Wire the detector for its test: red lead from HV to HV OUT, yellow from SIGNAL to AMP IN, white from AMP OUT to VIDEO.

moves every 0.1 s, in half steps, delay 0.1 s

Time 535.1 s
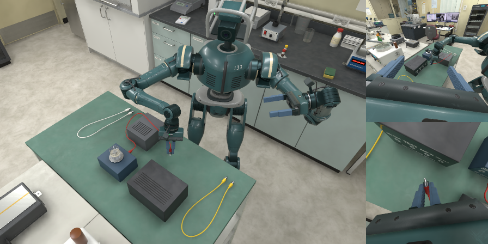C546 R484748437493596472400495508013e432703506 L576663428403524503510526596110e654708466

R579522427497548492500
R580526431496548496500
R576530436496546500500
R553536446494542501500
R526538453492538503500
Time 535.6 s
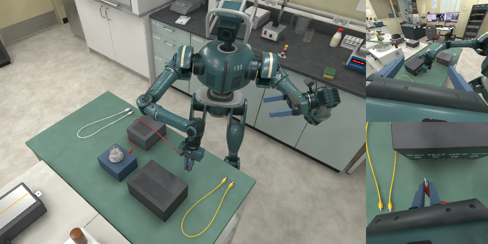C546 R504756419485596475413499549013e454708483 L576663428403524503510526596110e654708466

R508532465492526501500
R503520476494514499500
R504508486
hold
R505500494
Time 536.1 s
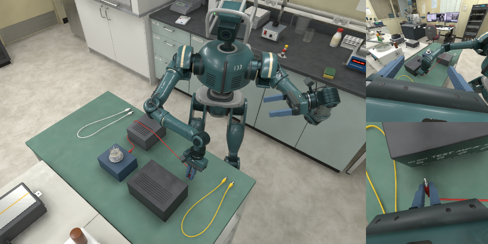C546 R504762413478594475422498563013e463711479 L576663428403524503510526596110e654708466

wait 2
R502492496496502498500
R496480500
R487456505496500500500
R477436509496500500500
R464422514496500502500
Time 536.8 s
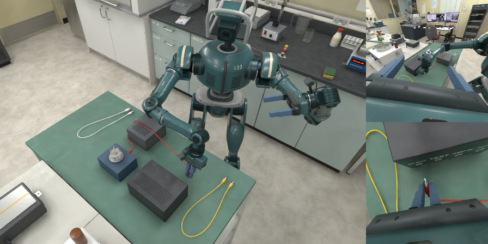C546 R503757414478594474422499563013e461709480 L576663428403524503510526596110e654708466

R454412517
R450410514498500502500
R448412510498500502500
R447416508
R447418506500500502500e467448520
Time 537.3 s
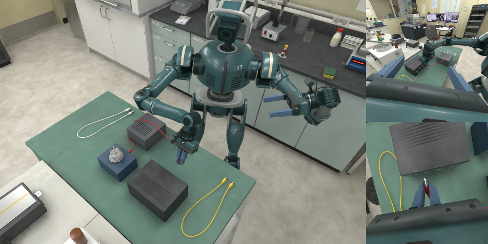C546 R492734417477593471422500563013e452700483 L576663428403524503510526596110e654708466

R447418506498500504500e470438519
R447418506e471436525
R447420504498500502500e477440524
R447416502498500502500e481440524
R449418506e483442526
